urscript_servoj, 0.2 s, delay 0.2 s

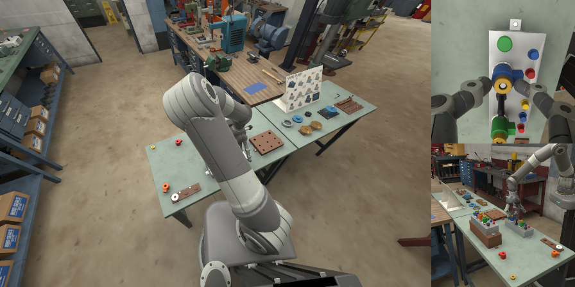R joints -45 43 -57 121 39 54 98, 511 -16 127, 0 0 -100, -93 -37 0, 31, tips 0 -28 176, 30 119 161, 0 26 178, -30 116 165. Torso joints 867. Base. Camera 13 149 867, 59 -6 -81, -9 -100 0
servoj([-0.7918, 0.7551, -0.9976, 2.1136, 0.6788, 0.9416, 1.7081])
rq_move(204)
set_thumb([0.000, -0.028, 0.176])
set_index([0.030, 0.119, 0.161])
set_middle([0.000, 0.026, 0.178])
set_ring([-0.030, 0.116, 0.165])
set_torso([0.867])
set_base([0.000, 0.000, 0.0000])

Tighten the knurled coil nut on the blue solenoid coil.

servoj([-0.7738, 0.7382, -0.9731, 2.1129, 0.6595, 0.9212, 1.6246])
set_index([0.030, 0.124, 0.157])
set_ring([-0.030, 0.124, 0.157])
set_base([0.000, 0.000, 0.0004])
